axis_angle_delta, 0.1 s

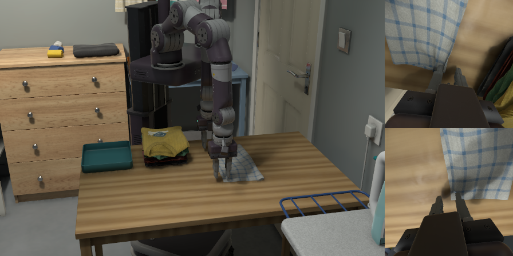R 360 -349 29, -1 0 -100, 79 62 0, 33. L 213 -138 28, 0 1 -100, -78 -62 0, 31. Base. Camera 907 -1661 792, -42 82 -38, 89 45 -1

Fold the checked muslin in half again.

right position: -0.2 0.0 1.9; rotation: -0.39 0.88 -0.28 0.1
left position: -0.1 0.0 1.9; rotation: -0.78 0.61 0.17 0.3; gripper: 3.4
base: 0.0 0.0 0.0
